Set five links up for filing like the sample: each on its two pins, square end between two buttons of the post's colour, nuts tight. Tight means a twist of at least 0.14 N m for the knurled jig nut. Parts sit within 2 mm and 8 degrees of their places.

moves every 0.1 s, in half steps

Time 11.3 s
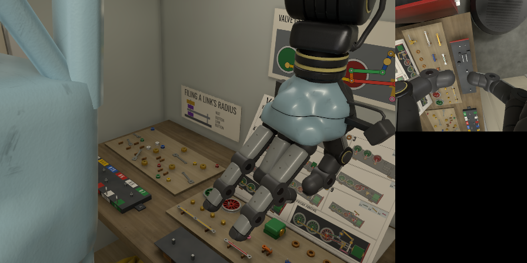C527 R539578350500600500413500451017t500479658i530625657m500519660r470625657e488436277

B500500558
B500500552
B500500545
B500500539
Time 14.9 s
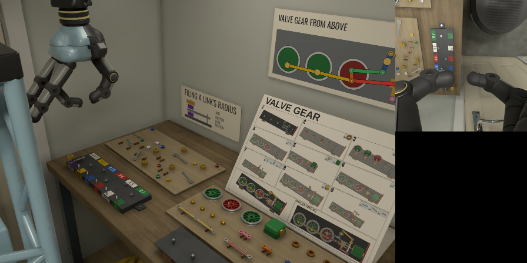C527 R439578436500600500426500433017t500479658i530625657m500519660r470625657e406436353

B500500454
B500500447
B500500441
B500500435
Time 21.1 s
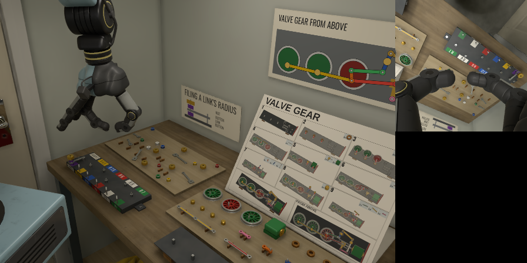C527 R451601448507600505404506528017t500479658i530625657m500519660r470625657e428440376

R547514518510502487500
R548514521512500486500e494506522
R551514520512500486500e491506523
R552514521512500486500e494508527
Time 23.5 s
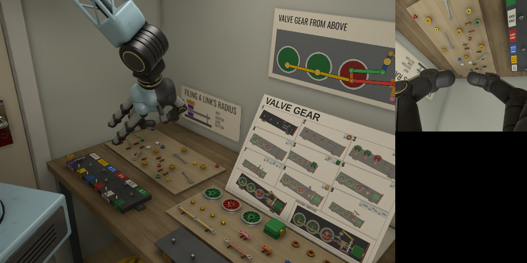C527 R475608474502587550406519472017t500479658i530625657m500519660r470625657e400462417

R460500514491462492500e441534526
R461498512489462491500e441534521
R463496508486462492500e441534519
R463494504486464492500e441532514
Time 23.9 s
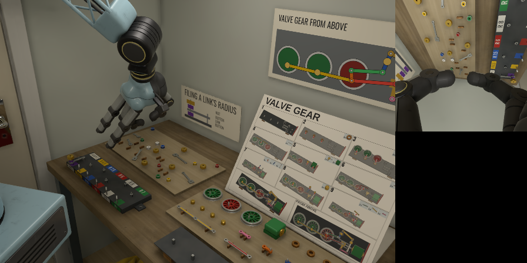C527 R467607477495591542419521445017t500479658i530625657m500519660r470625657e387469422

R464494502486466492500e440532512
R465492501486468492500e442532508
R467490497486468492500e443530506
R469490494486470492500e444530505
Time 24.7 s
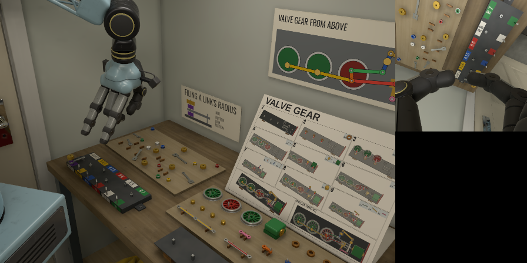C527 R453602475492598519454513412017t500479658i530625657m500519660r470625657e363481423

R479484492488480493500e457524494
R479484492490482494500e460522493
R480484491490484494500e465522493
R483486493490486494500e467520493
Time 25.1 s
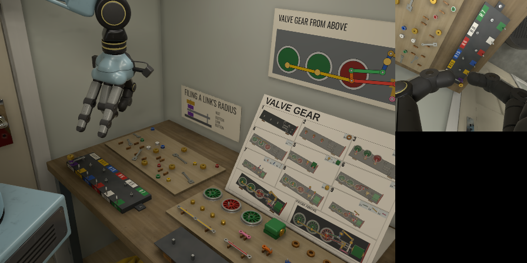C527 R448599473495599509468507406017t500479658i530625657m500519660r470625657e355486421

R486486492490488494500e471518495
R488486493491488495500e475516495
R490488494493490496500e481512493
R491490495494492499500e484512495
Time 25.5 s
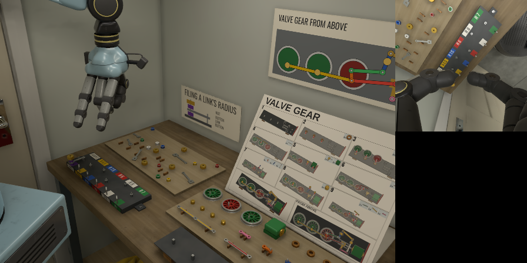C527 R446596471498600504475503403017t500479658i530625657m500519660r470625657e349489419

R492492498495494497500e488510497
R497494498497496498500e490506497
R497496498
hold
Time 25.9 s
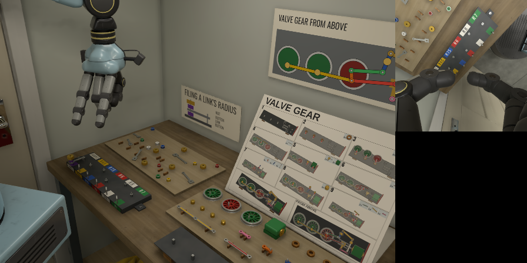C527 R445595470500600500479500402017t500479658i530625657m500519660r470625657e347491419

R500500500
hold
hold
R515504506
R536510514
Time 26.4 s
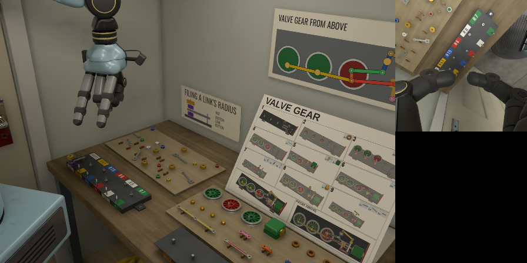C527 R446595471500600500479500402017t500479658i530625657m500519660r470625657e348491420

R565528528
R588546540
R600566542e582548589
R599578544500500500500
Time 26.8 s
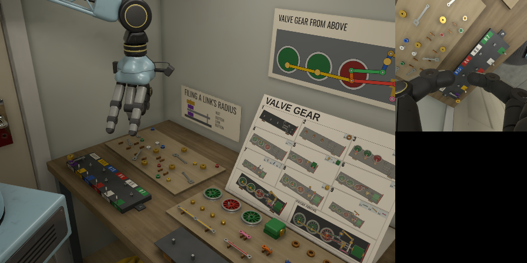C527 R465606479500600499479499402017t500479658i530625657m500519660r470625657e362497435

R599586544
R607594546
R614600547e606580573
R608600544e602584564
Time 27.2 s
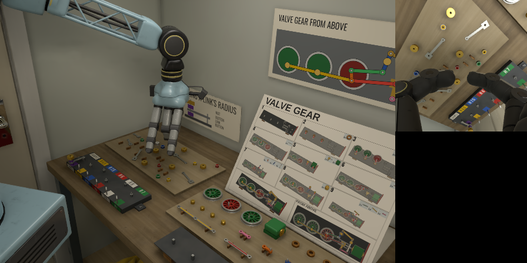C527 R488627489499600499479498402017t500479658i530625657m500519660r470625657e384513452

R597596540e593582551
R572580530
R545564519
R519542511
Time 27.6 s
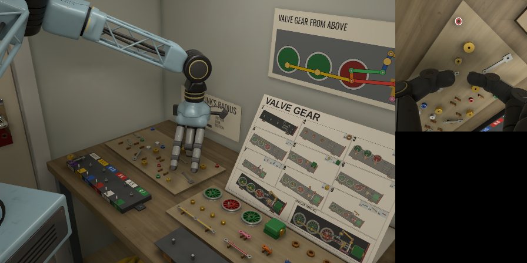C527 R501642495499600499479499402017t500479658i530625657m500519660r470625657e400527461

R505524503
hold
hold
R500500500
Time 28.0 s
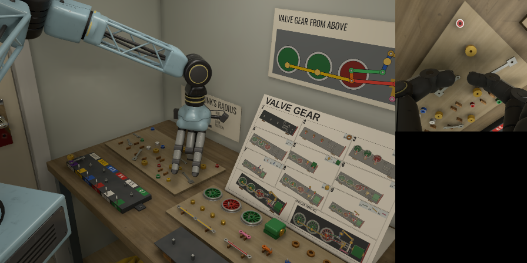C527 R501644495500600500479500402017t500479658i530625657m500519660r470625657e401529461

hold
R497500501
R487494495
R473490487
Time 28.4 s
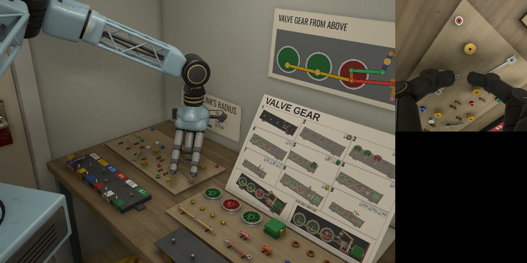C527 R500644495500600500479500402017t500479658i530625657m500519660r470625657e400529461

R456492477
R445496471
R451506474
R469516482
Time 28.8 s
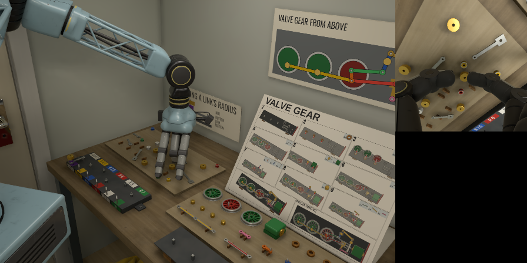C527 R489644489500600500479500402017t500479658i530625657m500519660r470625657e391524458

R487518490
R495514497
hold
hold
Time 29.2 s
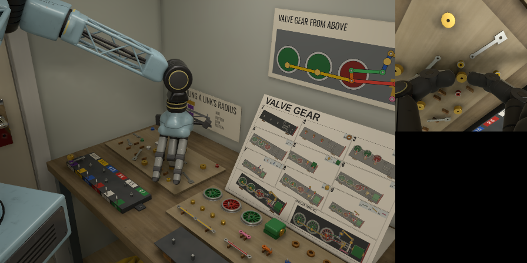C527 R488647488500600500479500402017t500479658i530625657m500519660r470625657e389525458

hold
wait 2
R500504500
R501508498
R501510498
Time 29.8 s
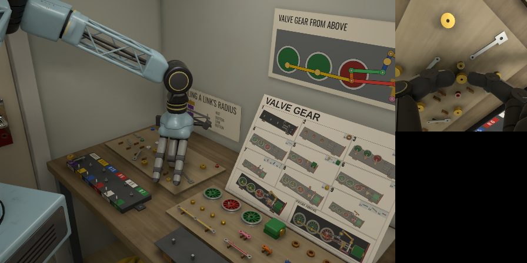C527 R488648488500600500479500402017t500479658i530625657m500519660r470625657e390526458

R501510498
R500510500
R500510500
R503510499
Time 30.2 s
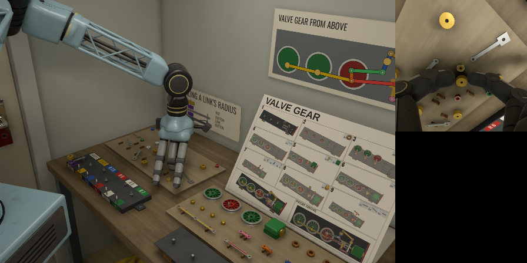C527 R488650488500600500479500402017t500479658i530625657m500519660r470625657e390527459

R503510499
R500512500
R500512500e496512502
R500510500
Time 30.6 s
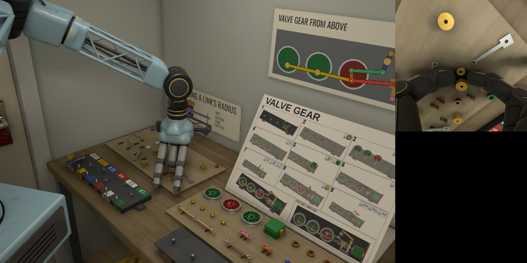C527 R489652488500600500479500402017t500479658i530625657m500519660r470625657e390529459

R500510500
R501510498
R501510498
R500500500
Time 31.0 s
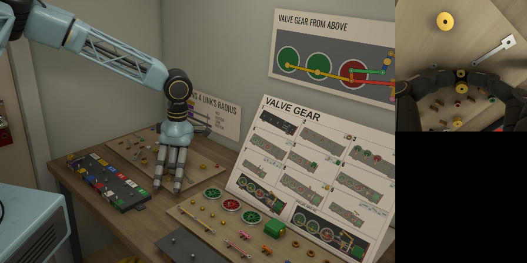C527 R489653488500600500479500402017t500479657i530625657m500519660r470625657e391530460

hold
hold
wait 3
R504496498
R508492498500502500500
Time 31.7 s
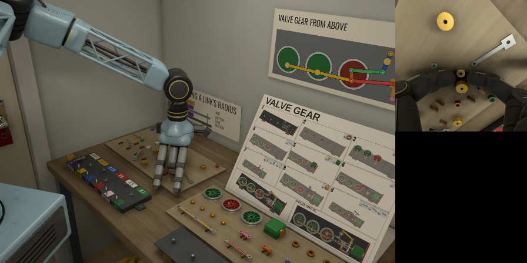C527 R489653488500600500479500402017t500479658i530625657m500519660r470625657e391530460

hold
R503498499
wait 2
Rt500503500m500496500
Rt500505500m500495500
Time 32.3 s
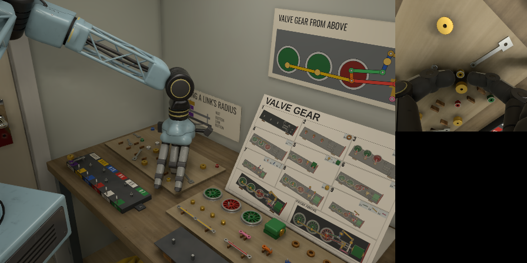C527 R490652488500600500478500402016t500479658i530625657m500519660r470625657e391529460

Rm500495499
Rt500504500m500494499
Rt500503500m500495500
Rt500503500m500495500
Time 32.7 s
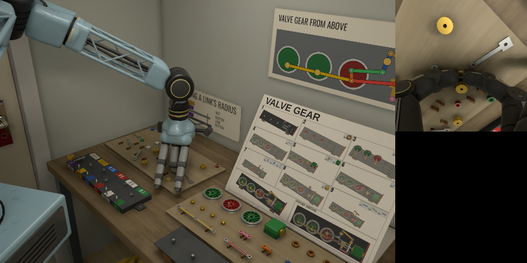C527 R490652488500600500478500402006t500484658i530625657m500513660r470625657e391529460

Rt500499499m500499499
Rt500501498i500496503m500497497r500496503
R500490500i500493506r500493506
R500472500t500503499i500493506m500496499r500493506
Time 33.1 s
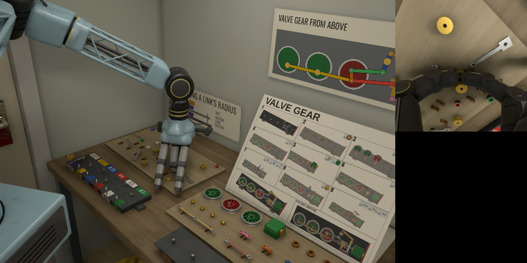C527 R490652488500600500478500402005t500483657i530621660m500512659r470621660e391529459

R487454499i500492506m500497499r500492506
R464442495i500492506r500492506
R430442494500502500500i500493505r500493505
R398456492500504500500i500493504r500493504e410462459
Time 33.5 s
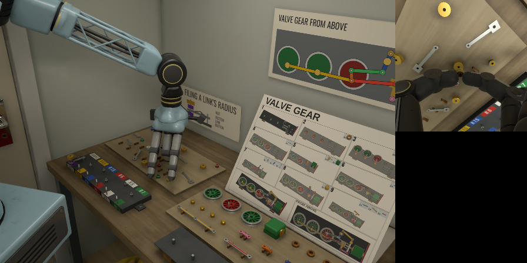C527 R482641487500600500478500402005t500484658i530612667m500512660r470612667e383520455

R378474492e395472453
R367490490499504502500i500496502r500496502e394478448
R365496489499504502500e397482443
R365500489499504502500
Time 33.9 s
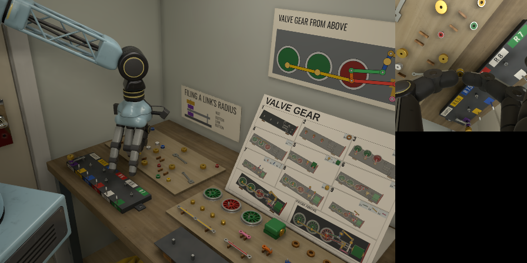C527 R455637485500600501475501403005t500484658i530607670m500512660r470607670e361515443

R365500489500504500500
R365500489500504500500e407488430
R374502490497504501500e416494433
R388504490e431498439
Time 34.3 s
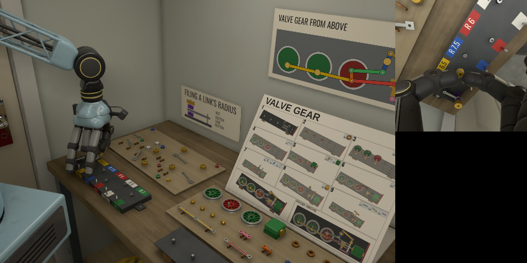C527 R429637483500600501472501404005t500484658i530606670m500512660r470606670e341512428

R414510492499502502500e451500453
R445514496e469504473
R473518498
R491516499
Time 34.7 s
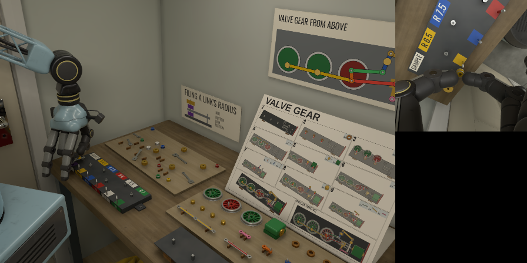C527 R413640482500600500471500404005t500484658i530606670m500512660r470606670e333513421

R498510499
R500502500
hold
hold
hold
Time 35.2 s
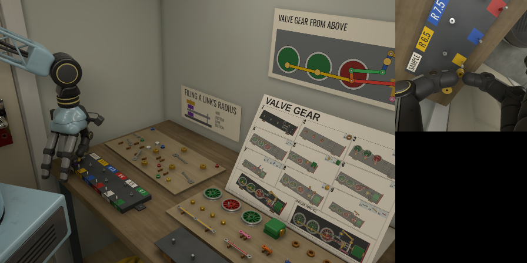C527 R412641482500600500471500404005t500484658i530606670m500512660r470606670e333513422

R501502498
R502506497
R502510497
R500510496
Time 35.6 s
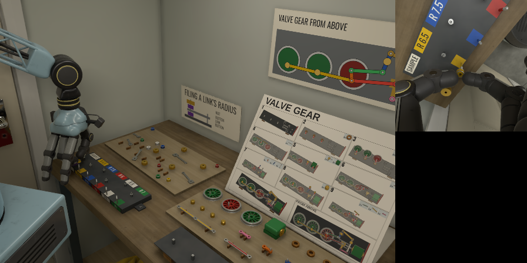C527 R413643481500600500471500404005t500484658i530606670m500512660r470606670e333514422

R500510496
R501510498
R503510499
R500510500
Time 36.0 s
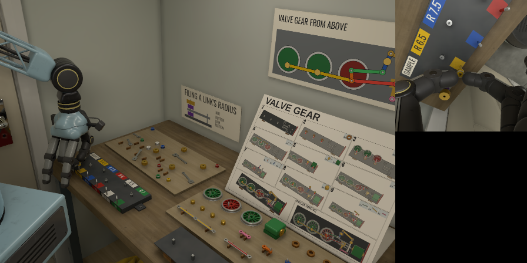C527 R413645481500600500471500404005t500484658i530606670m500512660r470606670e333515423

R498510499
R500510500
R500510500
R501510498
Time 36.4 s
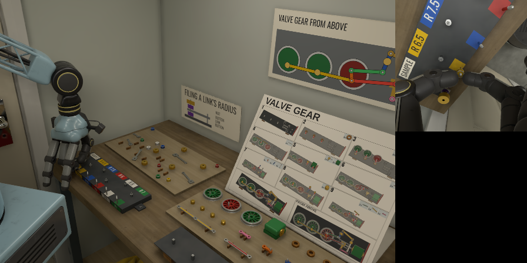C527 R413647481500600500471500404005t500484658i530606670m500512660r470606670e333516424

R501510498
R500510500
R500510500
R500510500
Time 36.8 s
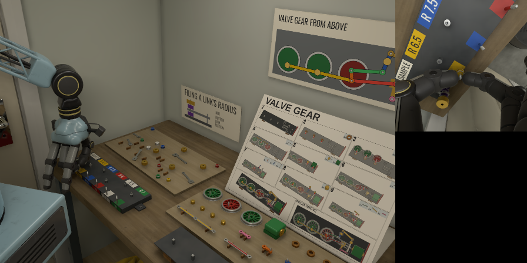C527 R413649480500600500471500404005t500484658i530606670m500512660r470606670e333518424

R500508500
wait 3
Rt500501499m500498499
Rt500499500m500499500
Rm500501500
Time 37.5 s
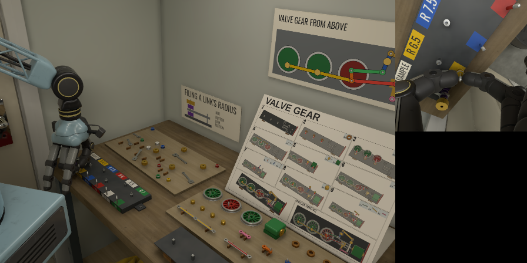C527 R413650481500600500471500404005t500484658i530606670m500512660r470606670e333518425

Rt500499500
Rt500498500i500503498m500504500r500503498
Rt500495500i500511493m500506500r500511493
Rt500497500i500513492r500513492
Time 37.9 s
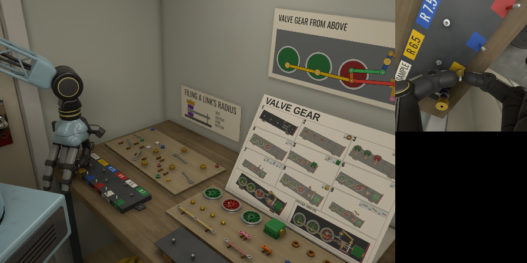C527 R413650481500600500471500404010t500481658i530610668m500515660r470610668e333518425

Rt500498500i500512491r500512491
Ri500508493r500508493
Ri500505495r500505495
Ri500504497r500504497
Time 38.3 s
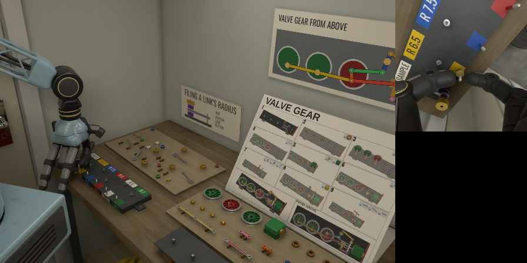C527 R413650481500600500471500404015t500480658i530622659m500518660r470622659e333518425

hold
R500492500
R500478500e496490491
R502464501e495484488
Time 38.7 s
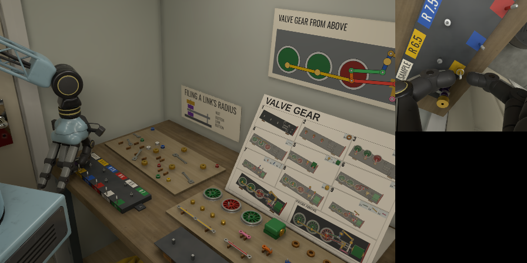C527 R413648481500600500471500404015t500479658i530625657m500518660r470625657e333517424

R503458502
R514464520
R528478544
R546492573
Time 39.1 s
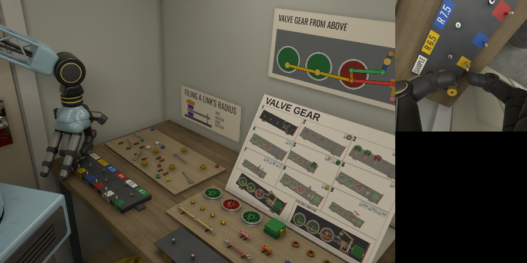C527 R415641485500600500471500404015t500479658i530625657m500518660r470625657e335514425

R559498594e553534563
R565500607e563546571
R567500611
R569500612
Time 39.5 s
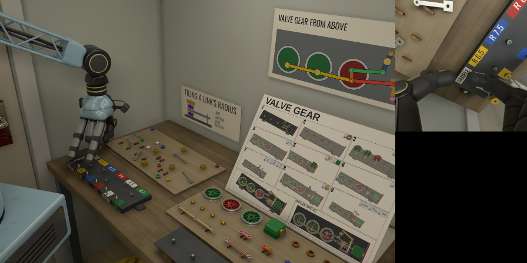C527 R427641504500600499471499404015t500479658i530625657m500518660r470625657e349523440

R569500612
R569502612
R569500612503502499500
R567500611e594554552
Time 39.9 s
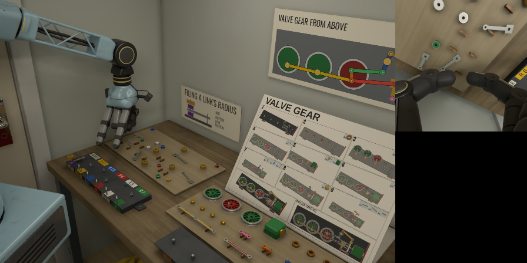C527 R443641531500600499470499405015t500479658i530625657m500518660r470625657e368532453

R567500608
R563504603
R557508593
R545516574
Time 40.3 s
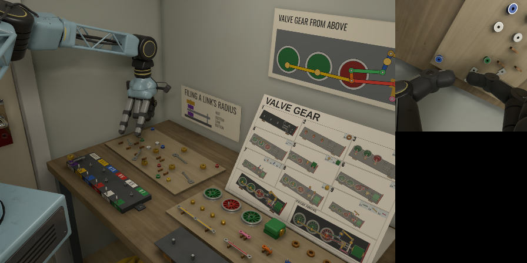C527 R457641553500600498470499405015t500479658i530625657m500518660r470625657e391544462

R528526551
R515528530
R505522512
R501512503
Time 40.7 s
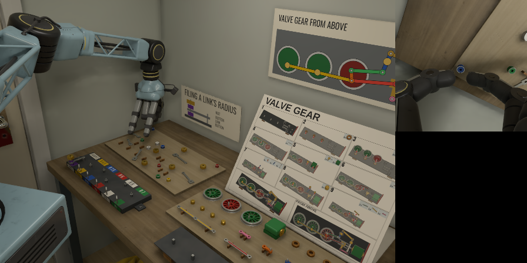C527 R461646560500600499470499405015t500479658i530625657m500518660r470625657e401551465

R500506500
hold
hold
hold
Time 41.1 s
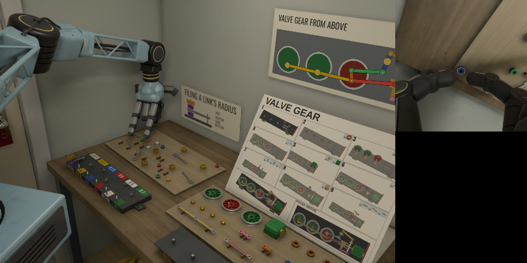C527 R461647560500600500470500405015t500479658i530625657m500518660r470625657e401551465

R496506500
R493514500
R493520500
R497518501
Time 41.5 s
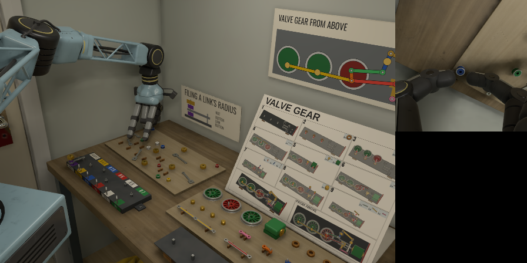C527 R460650560500600500470500405015t500479658i530625657m500518660r470625657e401553465

R500514500
R500508500
R500504500
hold
hold
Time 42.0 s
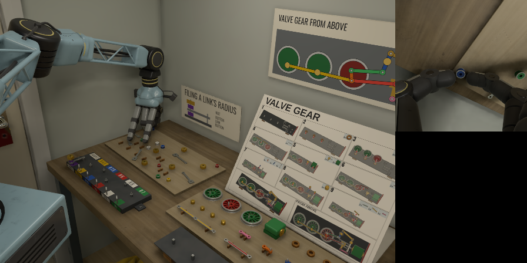C527 R460652560500600500470500405015t500479658i530625657m500518660r470625657e401554465

hold
Rt500504500m500497500
Rt500505500m500495500
Rt500505500
Rt500504500m500495500
Rt500504500m500495500
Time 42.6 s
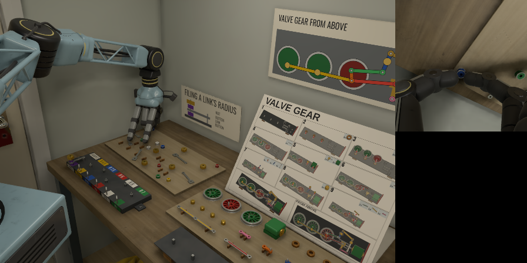C527 R460652560500600500470500405007t500484658i530625657m500514660r470625657e401554465

Rt500499499m500498499
Rt500501498i500497503m500496497r500497503
Ri500494505r500494505
R497490494t500503499i500492506m500495498r500492506
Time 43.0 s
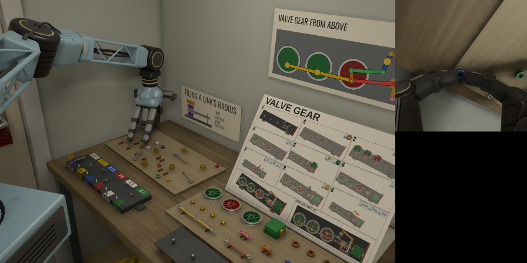C527 R460652560500600500470500405006t500483658i530622660m500513660r470622660e401554465

R491472479i500493505r500493505
R481454457i500492506r500492506
R471444435i500492505r500492505
R463446416i500492505r500492505
